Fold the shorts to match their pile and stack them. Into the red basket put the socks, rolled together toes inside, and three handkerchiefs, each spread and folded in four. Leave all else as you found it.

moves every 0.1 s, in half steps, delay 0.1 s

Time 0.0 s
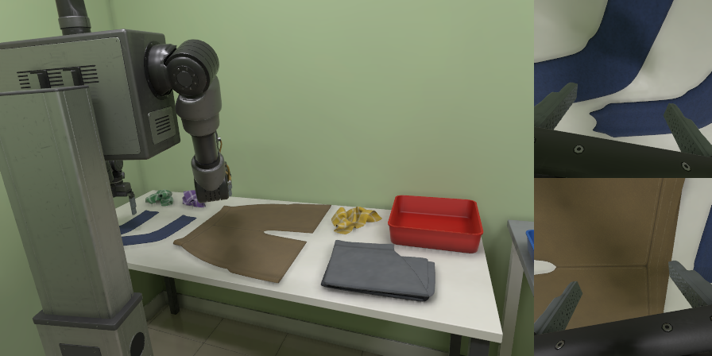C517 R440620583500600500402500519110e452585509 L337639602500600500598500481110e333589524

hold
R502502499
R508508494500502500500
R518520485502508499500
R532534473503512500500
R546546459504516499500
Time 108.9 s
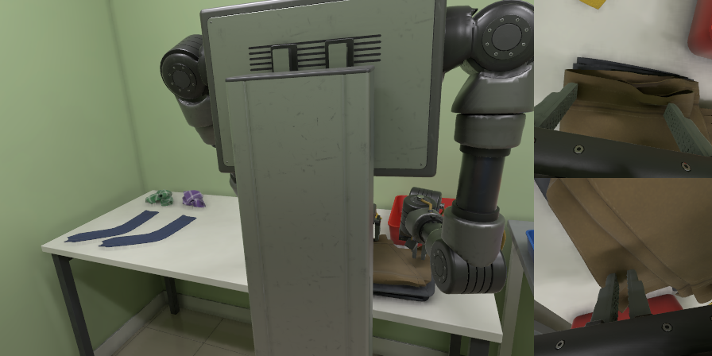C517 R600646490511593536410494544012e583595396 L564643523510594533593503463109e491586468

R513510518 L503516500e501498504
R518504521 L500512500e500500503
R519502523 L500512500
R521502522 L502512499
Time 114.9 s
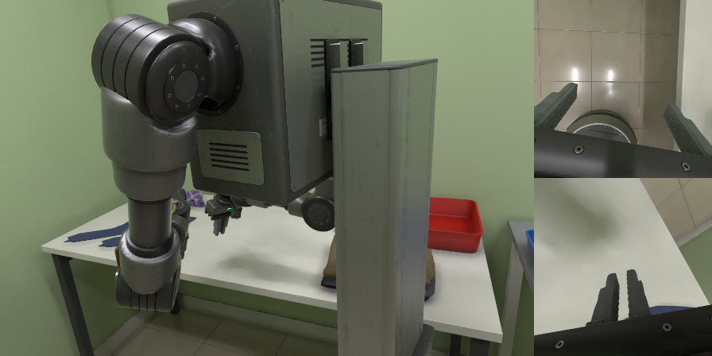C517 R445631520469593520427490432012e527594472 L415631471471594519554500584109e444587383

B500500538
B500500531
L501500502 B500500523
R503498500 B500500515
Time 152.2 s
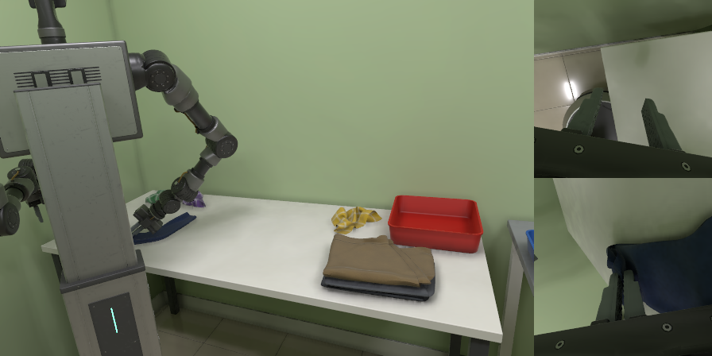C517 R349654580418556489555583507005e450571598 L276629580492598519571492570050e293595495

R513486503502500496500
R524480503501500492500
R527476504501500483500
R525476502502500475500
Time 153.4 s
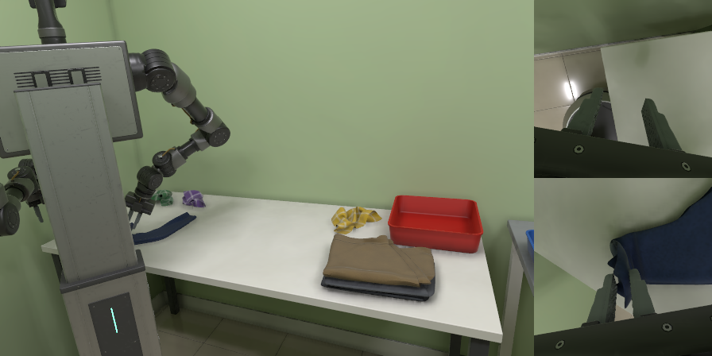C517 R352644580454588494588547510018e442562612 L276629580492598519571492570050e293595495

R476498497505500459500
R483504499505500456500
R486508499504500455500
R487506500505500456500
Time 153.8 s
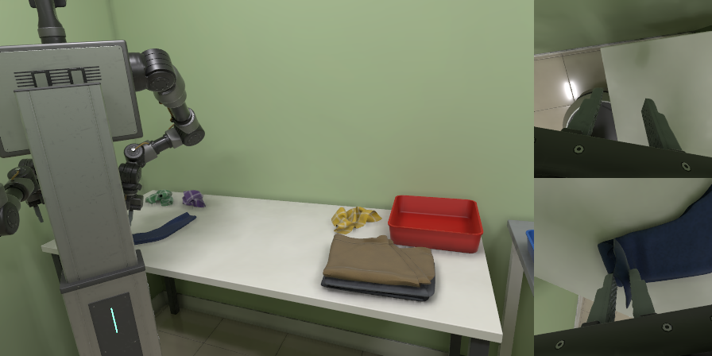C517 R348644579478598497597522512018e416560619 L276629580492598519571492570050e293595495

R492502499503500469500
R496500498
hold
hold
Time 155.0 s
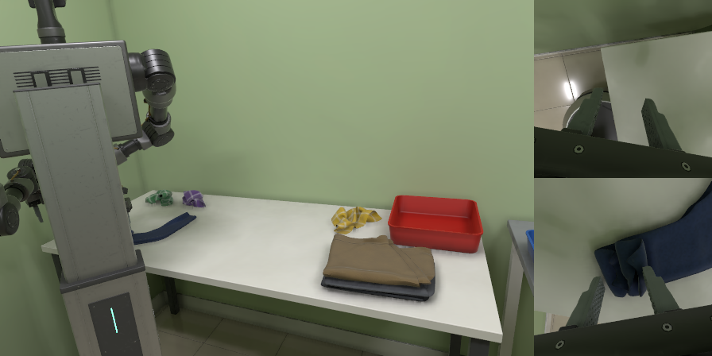C517 R344652579505600500599495512064e384559614 L276629580492598519571492570050e293595495

R503538500
R502526499
R500518500
R497516500
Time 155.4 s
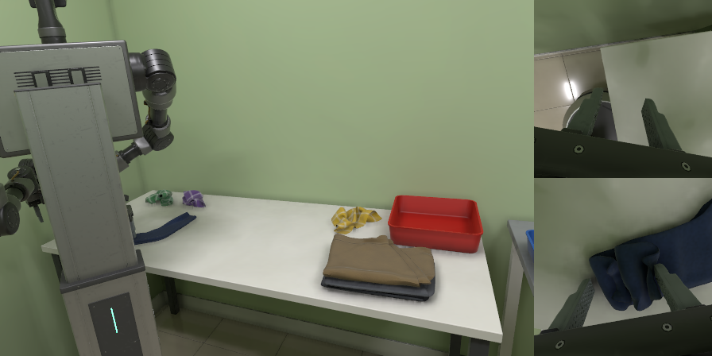C517 R344657579505600501599495512076e385561612 L276629580492598519571492570050e293595495

R499510498
hold
R500504500 L500500500
hold
hold
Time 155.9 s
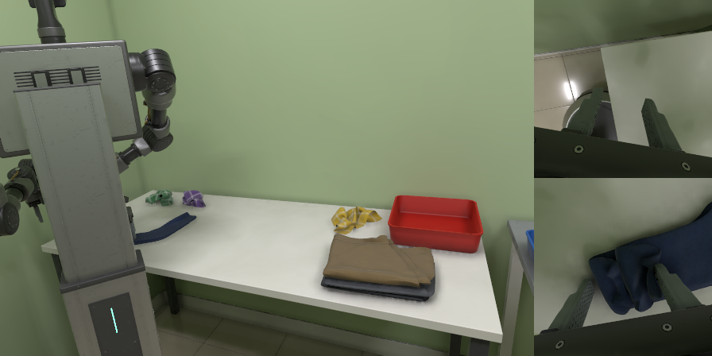C517 R344659579506600501599494512076e384562611 L276629580492598519571492570050e293595495

R508502501498500507482
R516500500499500511500
R515500503499500511500
R508502501
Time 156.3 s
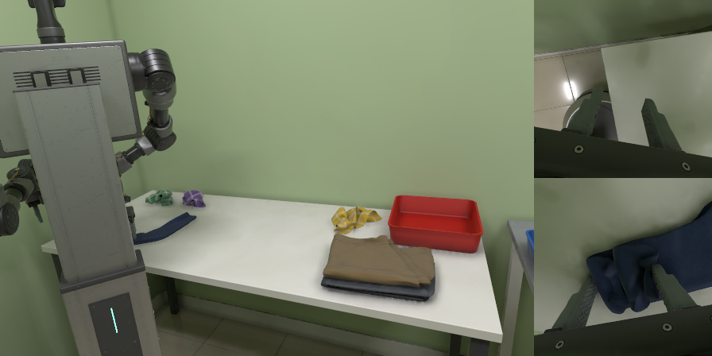C517 R346658579501600501599499512059e389562613 L276629580492598519571492570050e293595495

hold
hold
hold
hold
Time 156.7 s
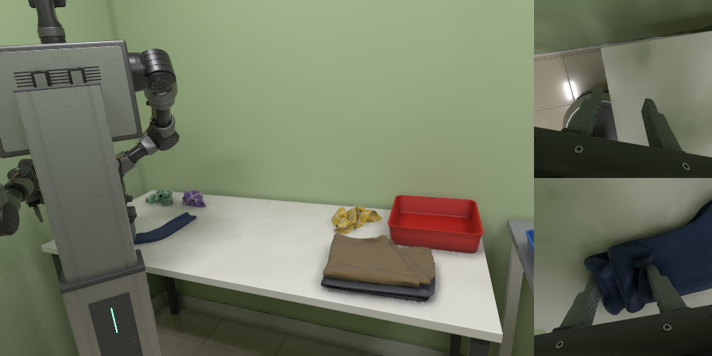C517 R346658579501600501599499512059e390562613 L276629580492598519571492570050e293595495

hold
R508502501498500510483
R514500501497500518500
R514500501497500515500
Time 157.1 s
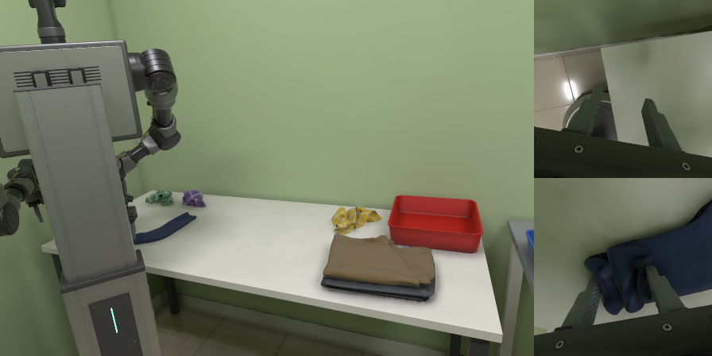C517 R347658580496600500599504512042e395562615 L276629580492598519571492570050e293595495

R506502500498500510500
hold
hold
hold
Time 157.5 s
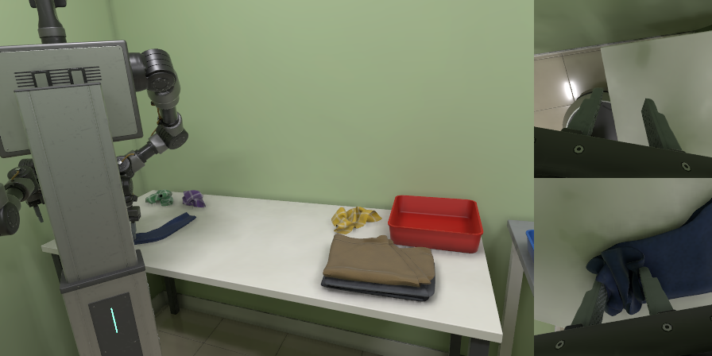C517 R348658580492600499599508512041e399562616 L276629580492598519571492570050e293595495

R503504500
hold
hold
hold
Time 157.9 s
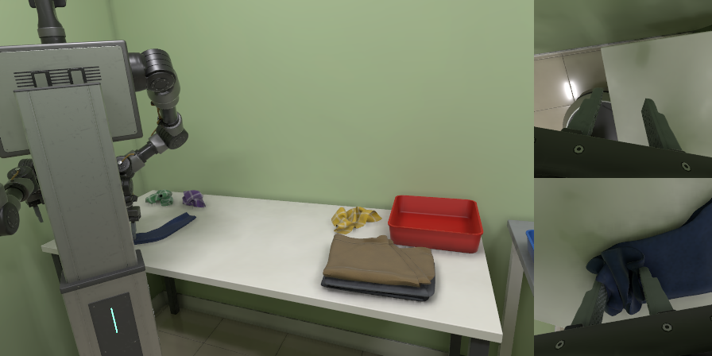C517 R348658580492600499599508512041e399562616 L276629580492598519571492570050e293595495

R508504501499500511487
R514502501497500521500
R515502503497500518500
hold
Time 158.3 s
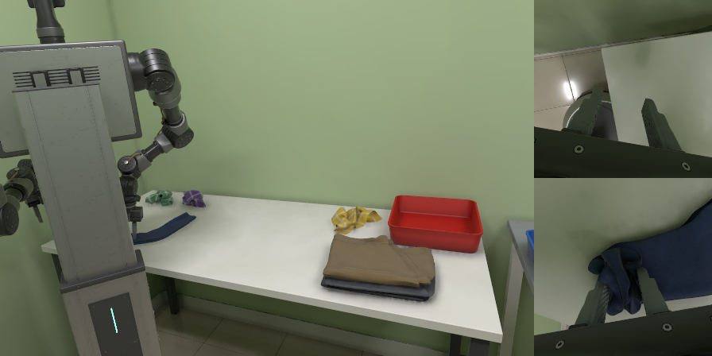C517 R350657580483598498598517512028e408561618 L276629580492598519571492570050e293595495

hold
hold
hold
hold
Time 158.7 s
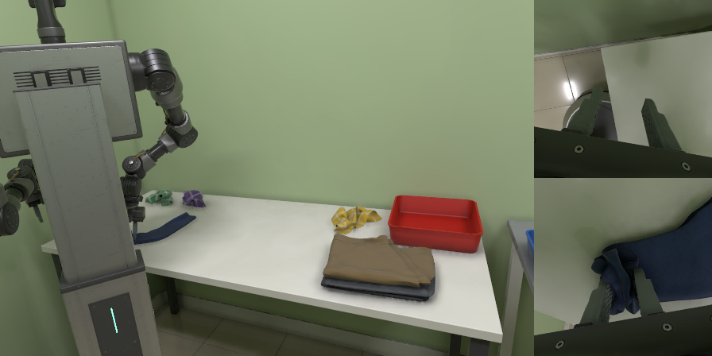C517 R350657580482598498598518512028e408561618 L276629580492598519571492570050e293595495

hold
hold
hold
R507504499498500507472
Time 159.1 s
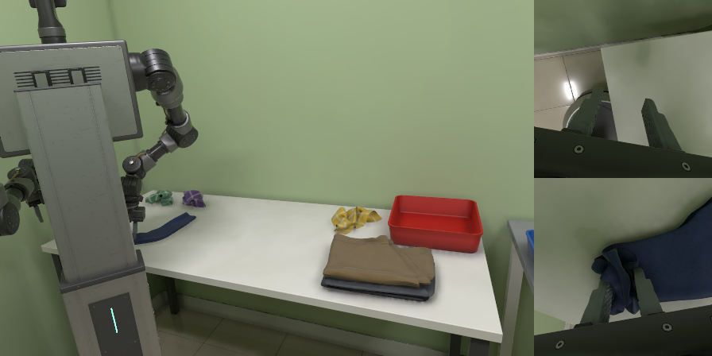C517 R350657580482598498598518512028e408561618 L276629580492598519571492570050e293595495

R513504500499500511500
R514504501499500511500
hold
hold
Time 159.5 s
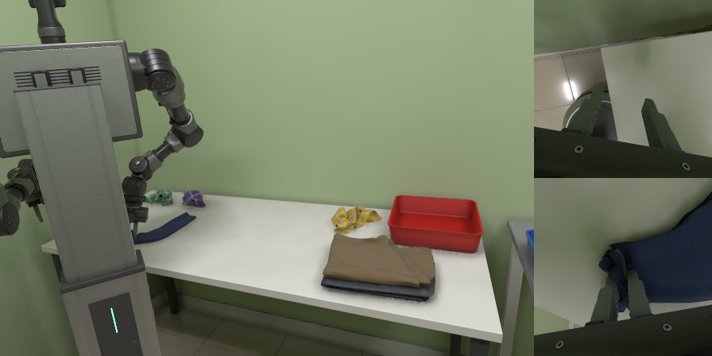C517 R352658580476597497596524512009e414561618 L276629580492598519571492570050e293595495

hold
hold
hold
hold
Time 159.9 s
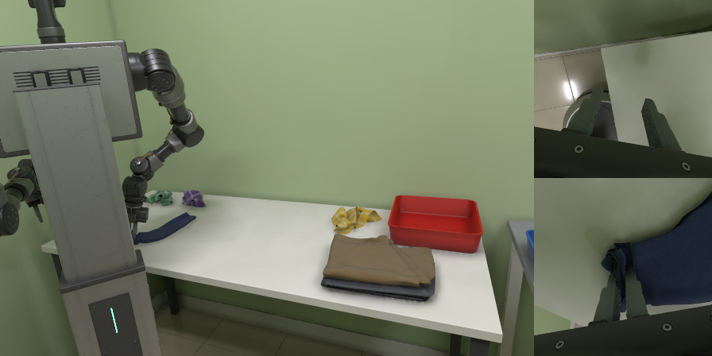C517 R352658580476597497596524512008e415561618 L276629580492598519571492570050e293595495

hold
hold
hold
hold
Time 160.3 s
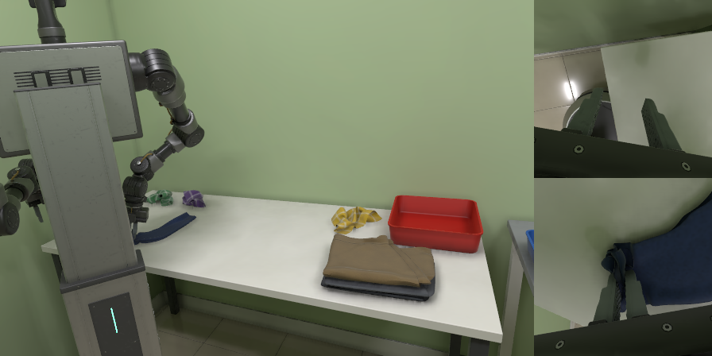C517 R352658580476597497596524512008e415561618 L276629580492598519571492570050e293595495

hold
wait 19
R504500499497500513500
R509496498496500527500
R513492500494500536500
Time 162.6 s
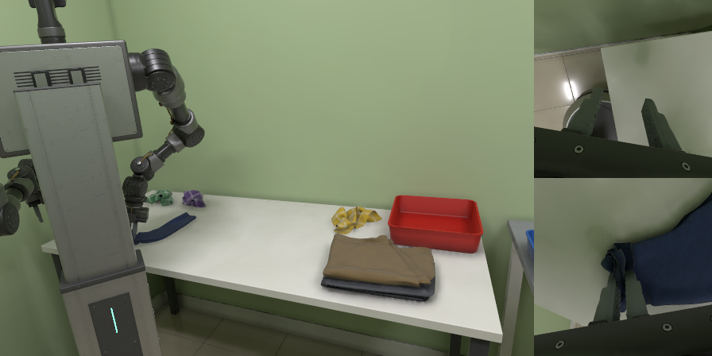C517 R352657580471596496595529512008e421561618 L276629580492598519571492570050e293595495

R514490501495502538500
R513488503497502539500
R508488504497500539500e574502477
R505488503497500539500e563502476
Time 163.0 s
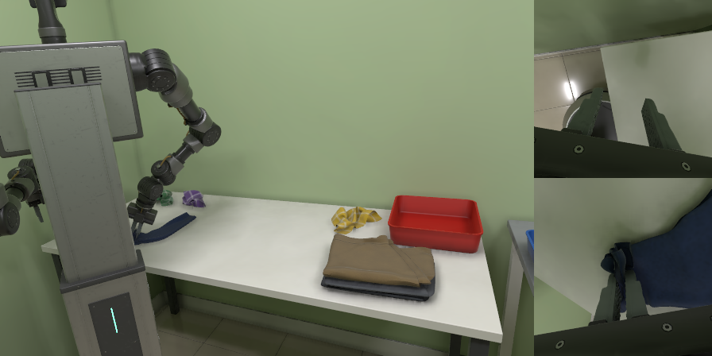C517 R354656580452587494587549510008e434561615 L276629580492598519571492570050e293595495

R507490502495500541500e555506472
R508492501495502541500
R510494502497502539500
R507494502497500539500
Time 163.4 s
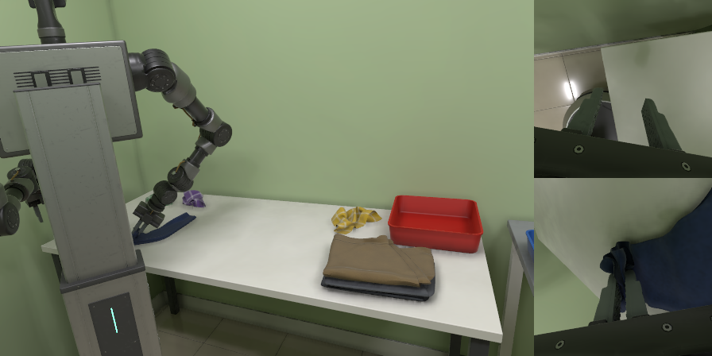C517 R355654580431572491571570508008e445562610 L276629580492598519571492570050e293595495

R507494502497500537500
R506496500497500524500
hold
R500500500500500503500
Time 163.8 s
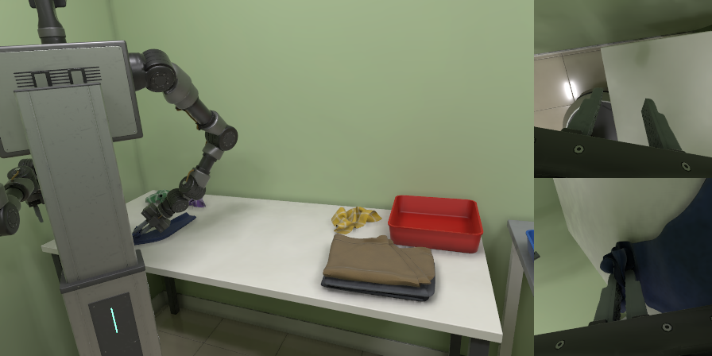C517 R357653581416554490553584506008e450566604 L276629580492598519571492570050e293595495

hold
hold
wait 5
R494492500500500500519
R494486500
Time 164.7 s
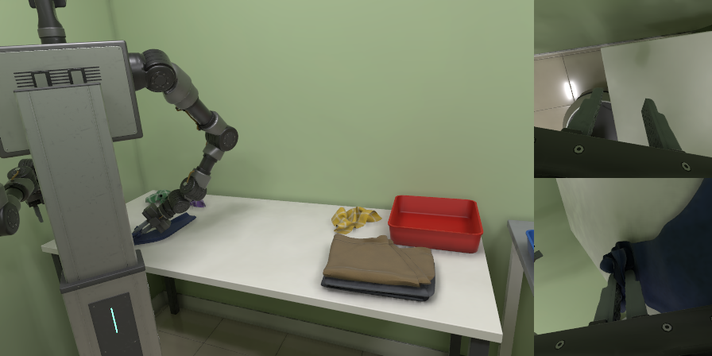C517 R357653581416553489553585506008e450566604 L276629580492598519571492570050e293595495

R510478502
R531474503500500497500
R546466505503500485500
R546462505504500471500
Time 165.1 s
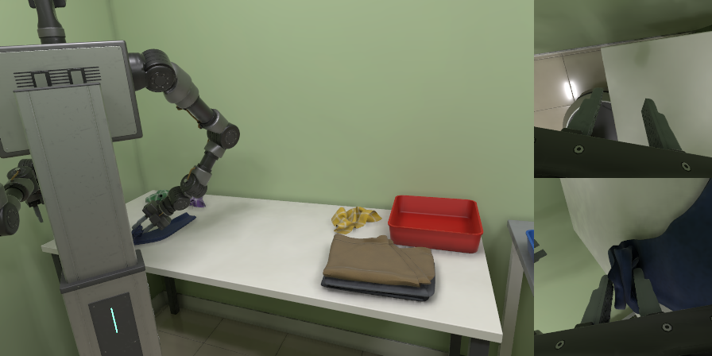C517 R360649581417555490554584506027e455561606 L276629580492598519571492570050e293595495

R529470504505500462500
R507484499503500461500e481468540
R493492498503500461500
R489494499503500461500
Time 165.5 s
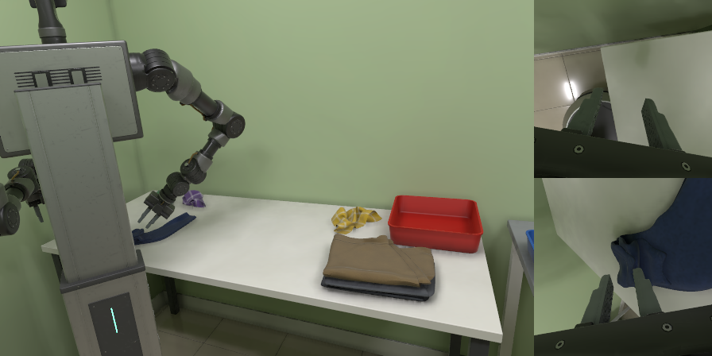C517 R365644582433573492573568509027e454553613 L276629580492598519571492570050e293595495

R492496499505498459500
R493496498505498459500
R492500496505500459500
R487506497504500458500
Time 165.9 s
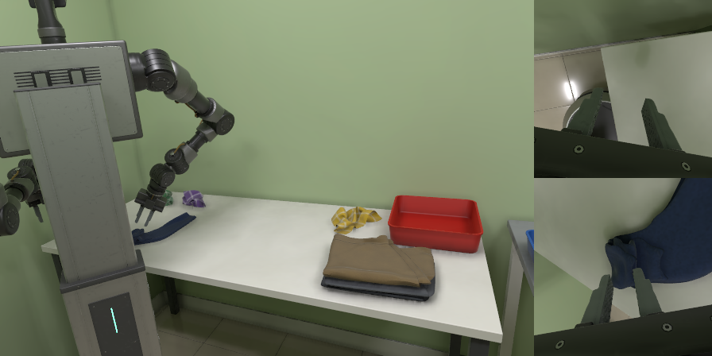C517 R364643581455589494588546511027e440551621 L276629580491598519571492570050e293595495

R486510499504500458500
R487510500505500459500
R490510501505500459500e341490513
R490510501504500458500
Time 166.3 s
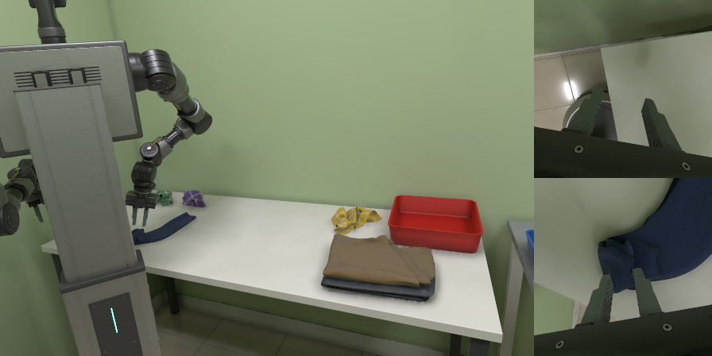C517 R361644581477597497596524512027e420550626 L276629580492598519571492570050e293595495

R490508501505500456500
R489506499505500459500
R493502498505500472500
hold
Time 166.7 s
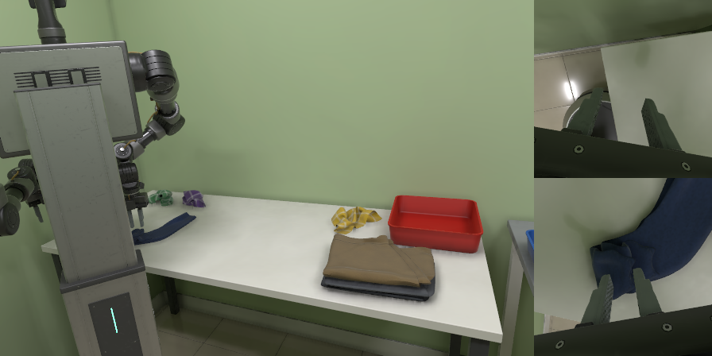C517 R359646581506600501599494513027e389549623 L276629580492598519571492570050e293595495

R502502499
hold
hold
hold
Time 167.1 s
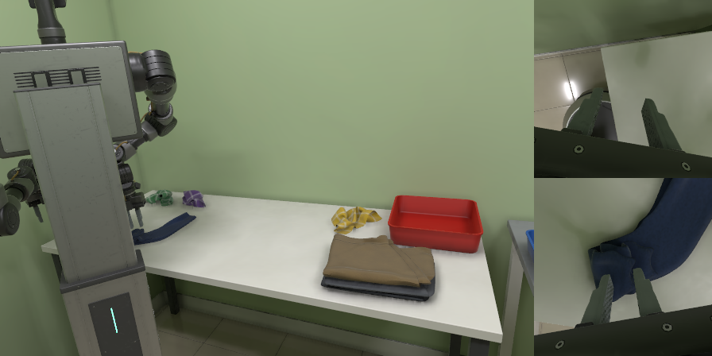C517 R359646581509600501599491512027e387549623 L276629580492598519571492570050e293595495

hold
R497500497
hold
hold
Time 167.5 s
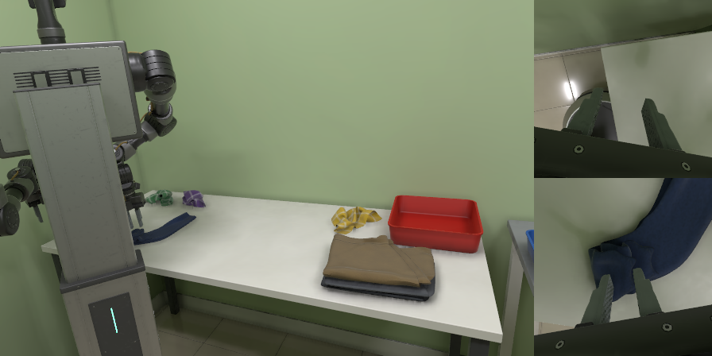C517 R359646581509600501599491512027e387549622 L276629580492598519571492570050e293595495

hold
hold
R528506502498500504473
R558514506498500510500
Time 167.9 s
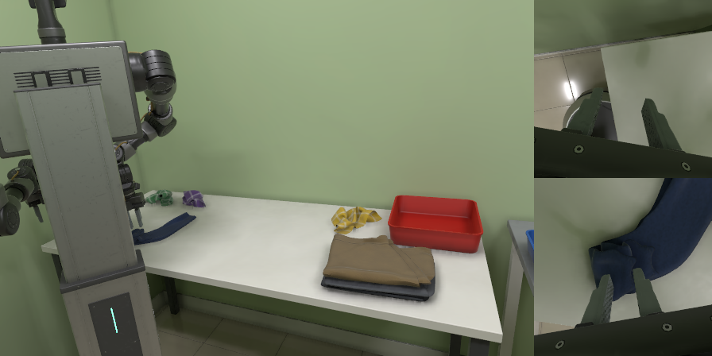C517 R360646581508600501599492512026e389549623 L276629580492598519571492570050e293595495

R580520511497502513500
R577520511500500513500
R552528506499500508500
R523536502
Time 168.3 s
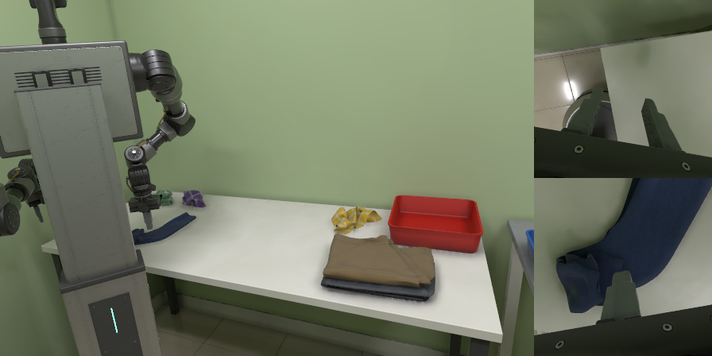C517 R373650583501600501599499512000e405551625 L276629580491598519571492570050e293595495

R506542500
R500540500
R489528499
R473512496e468506493
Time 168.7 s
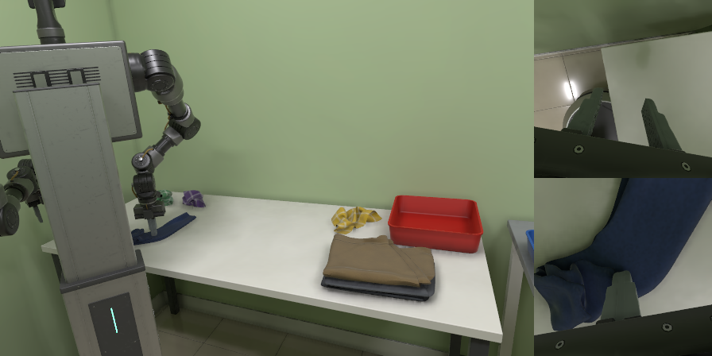C517 R374658583501600500599499512000e411554623 L276629580492598519571492570050e293595495

R459500495
R454498495
R454500495
R459500495
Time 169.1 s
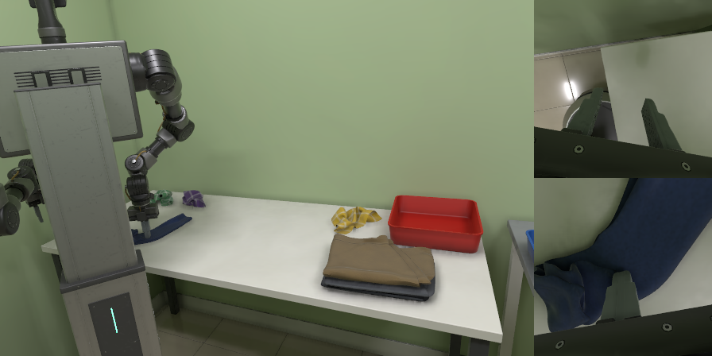C517 R366658582500600500599500512000e403556621 L276629580492598519571492570050e293595495

R459500495
R459500495
R458500493
R456500495
